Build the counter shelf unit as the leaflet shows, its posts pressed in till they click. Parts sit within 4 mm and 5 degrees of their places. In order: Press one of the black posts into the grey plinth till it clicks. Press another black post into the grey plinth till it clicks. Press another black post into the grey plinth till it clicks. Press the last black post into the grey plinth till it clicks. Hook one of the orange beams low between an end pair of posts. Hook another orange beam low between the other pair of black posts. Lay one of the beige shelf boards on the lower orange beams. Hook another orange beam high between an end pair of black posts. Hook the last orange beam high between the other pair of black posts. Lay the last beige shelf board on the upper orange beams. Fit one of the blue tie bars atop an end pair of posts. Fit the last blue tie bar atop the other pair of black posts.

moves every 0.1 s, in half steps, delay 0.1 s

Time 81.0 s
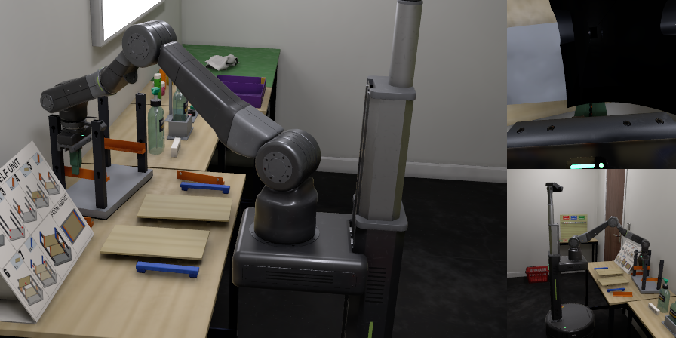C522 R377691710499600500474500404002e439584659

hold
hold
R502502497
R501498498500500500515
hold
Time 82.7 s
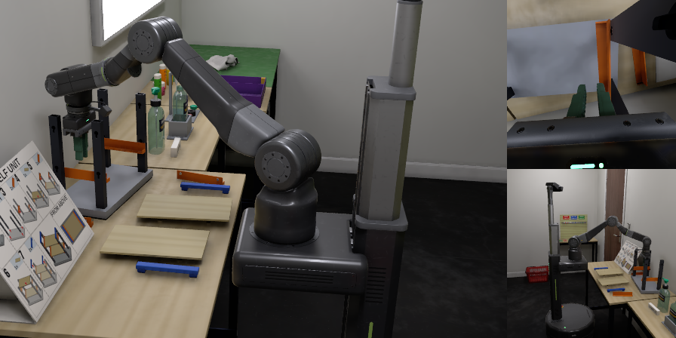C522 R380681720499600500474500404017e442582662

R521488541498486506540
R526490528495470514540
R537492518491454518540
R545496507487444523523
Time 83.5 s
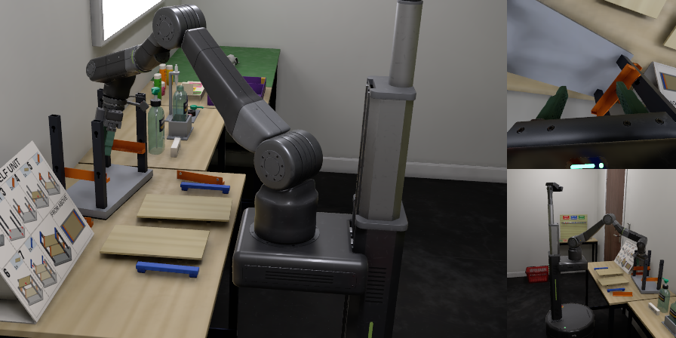C522 R396680726479596480536489407076e455576674

R565508462491438531500
R569508457493438532500
R569508453493440535500
R573510448495440536500
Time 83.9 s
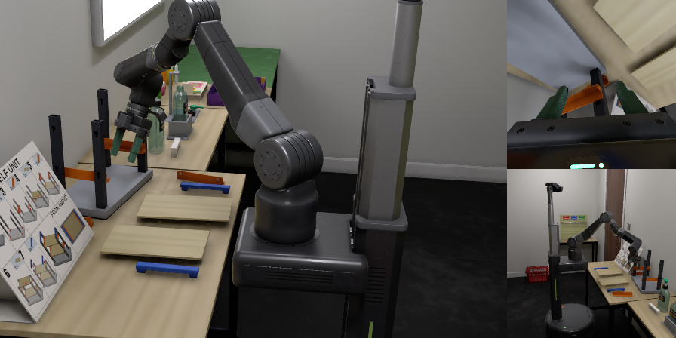C522 R409682718470588463575498434076e464571678

R574510446495440536500
R573510445495442539500
R573512445497442540500
R577512443495442542500
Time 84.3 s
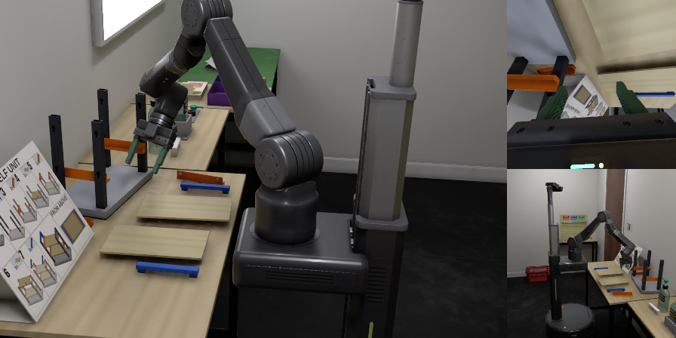C522 R425685707466577446593521471076e471569681

R579512440495444542500
R578514439496446545500
R575514439497446546500
R575516442497446546500
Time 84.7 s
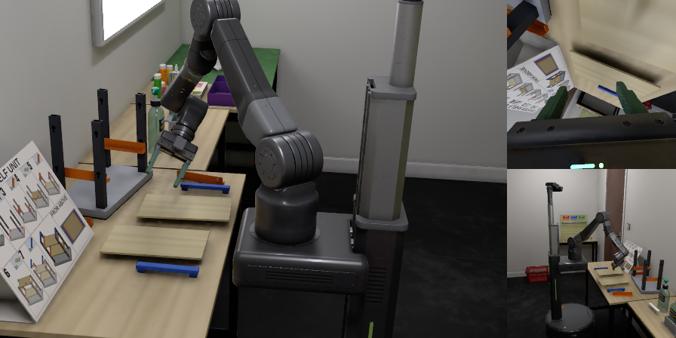C522 R439687696468566432588547503076e476570686

R575516442496448545500
R574518443495448546500
R570522445495448549500
R561530451496450548500
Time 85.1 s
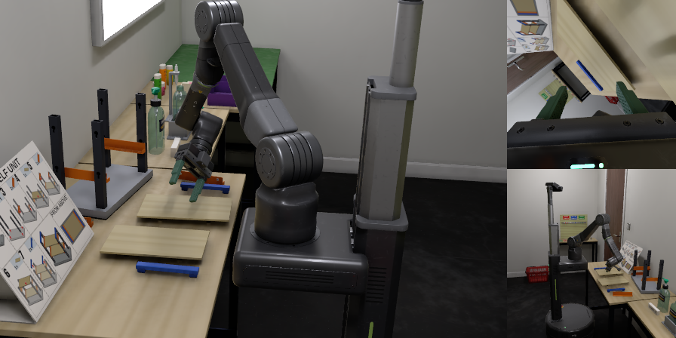C522 R457692682477552418555576533076e478574691

R549536457497454546500
R534538466498460539500
R524538476498468532500
R515530484499476524500
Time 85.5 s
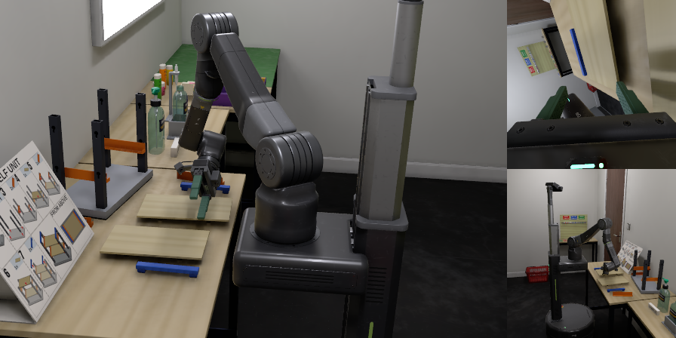C522 R466699674489545411516589543076e475583696

R510520490501484516500
R505508494
R502502497
R501500498500500500500
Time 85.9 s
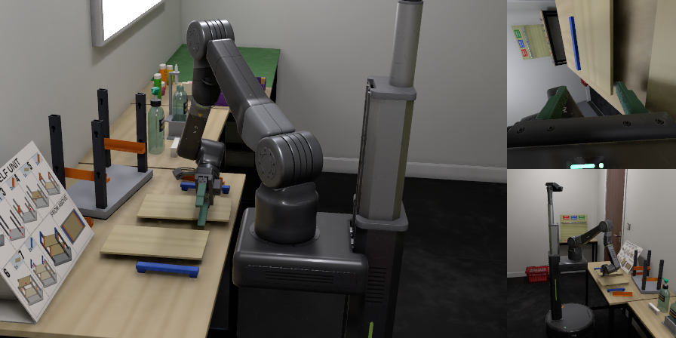C522 R468703673493544410504590543076e472588698

hold
R501500496
R493510480
R484520465
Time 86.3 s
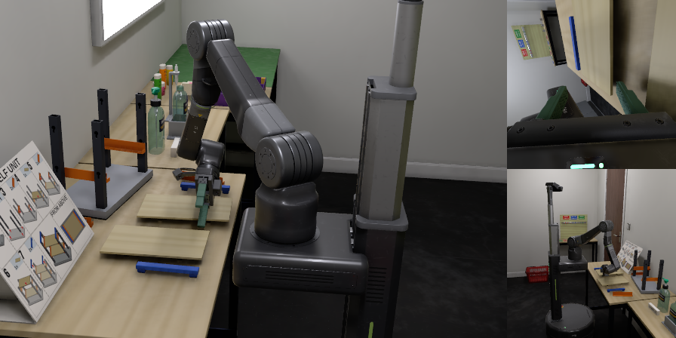C522 R468704672493544410503590543076e472588698

R483522459
R487516465
R493508480
hold
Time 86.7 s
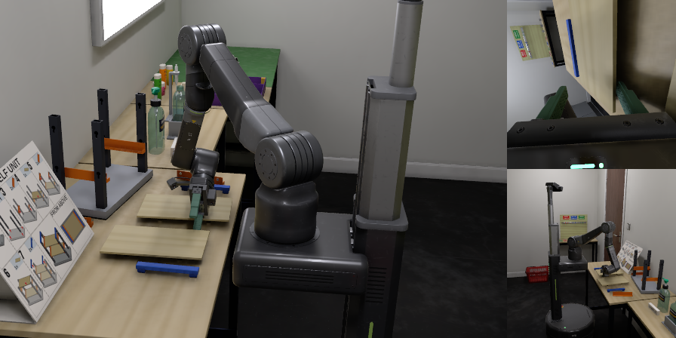C522 R465708665493543410504590543076e467591696

R501500498
R501500498502500501460
R500500497502500501460
R501498498500500500460
R501498498500500500460
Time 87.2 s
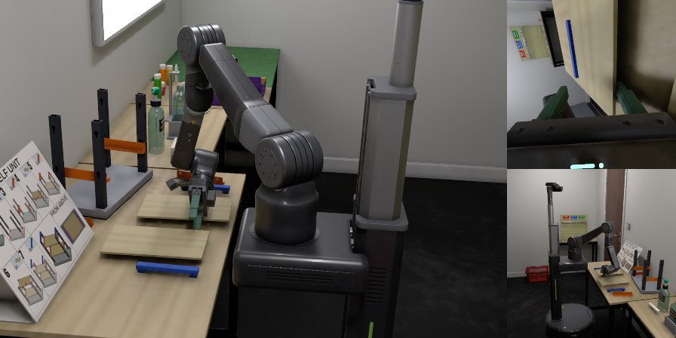C522 R464708664493544410503590544063e467591696

R501498498500500500460
R501498498500500500464
hold
hold
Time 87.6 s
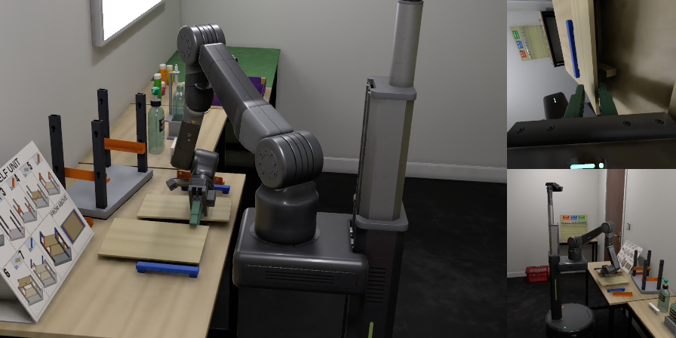C522 R464708664493544410503590544010e467591696

R501498498
R501478498
R501452498
R500430500
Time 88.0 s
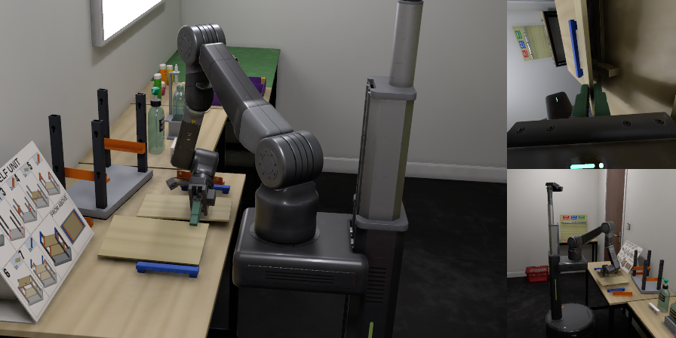C522 R464706664493542410503591542007e467590695

R501418498
R501422498
R501436498
R501462498
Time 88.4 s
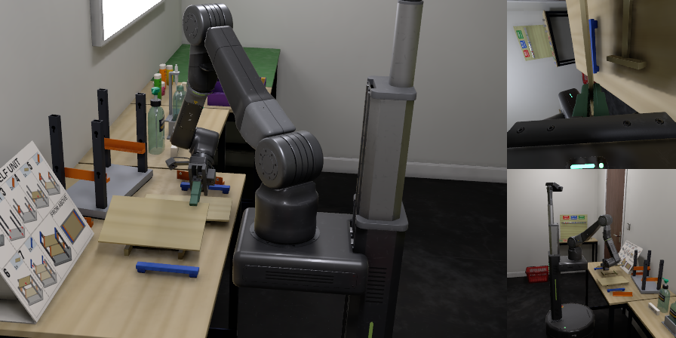C522 R464690664493544411504590544006e472575688

hold
hold
hold
hold
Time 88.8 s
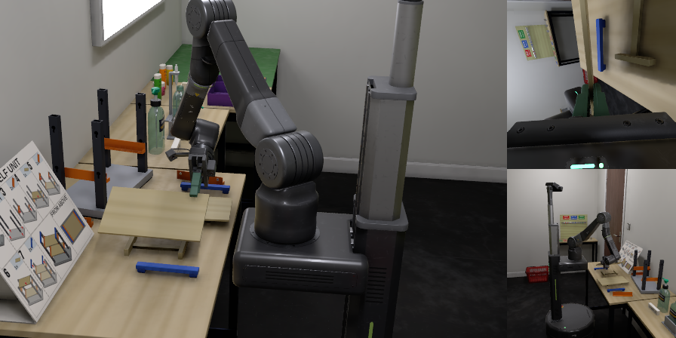C522 R464686664493544411504590544005e473571686

hold
R500498500
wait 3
R501492498498512503500
R500484503496526505500
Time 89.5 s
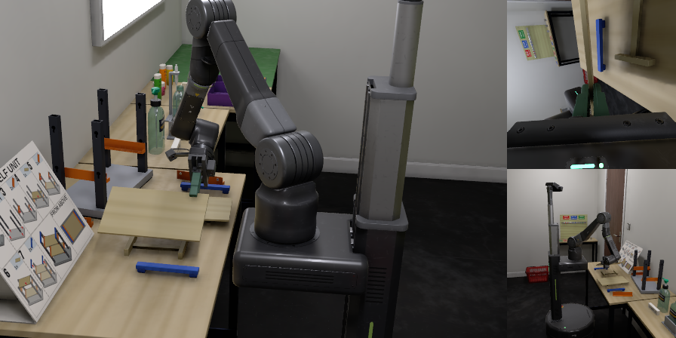C522 R464686665493544410504590544005e473572686

R505476509495542509500
R508472516494554511500
R510472520493562509500
R508476526494564508500
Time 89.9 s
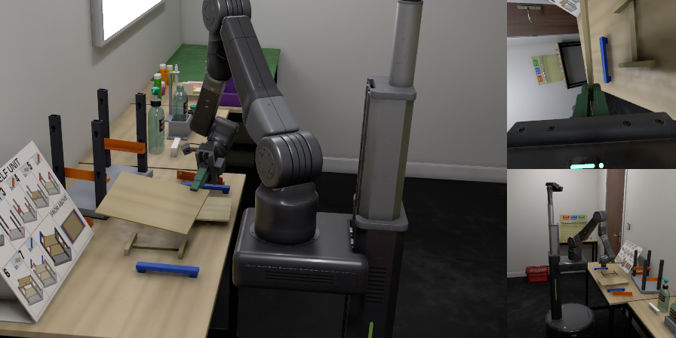C522 R465682667465540415512591539005e485568689

R501478531494564508500
R491478538493564509500
R471480548494564511500
R452480559496564512500
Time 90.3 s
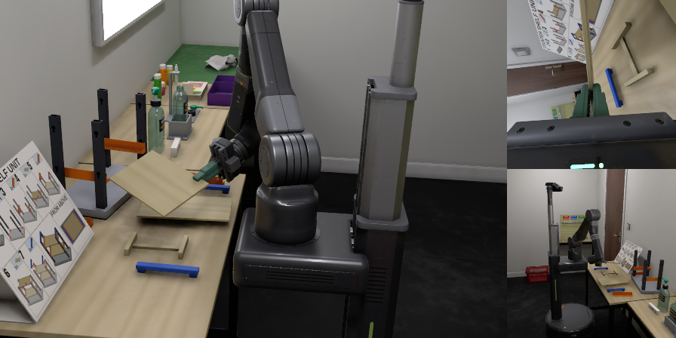C522 R464677674427534440523594526005e503564693

R436482570496566512500
R431484576494566511500
R431484576494562511500
R437484572494556511500
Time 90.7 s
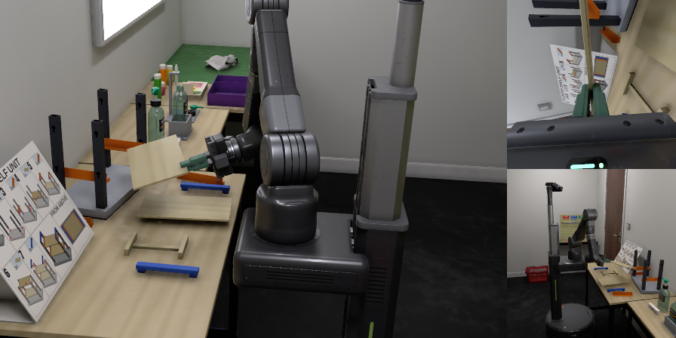C522 R452673689405526482525596510005e507564693

R446488560494548508500
R459490544495538506500
R470492525496524505500
R483496512498514503500
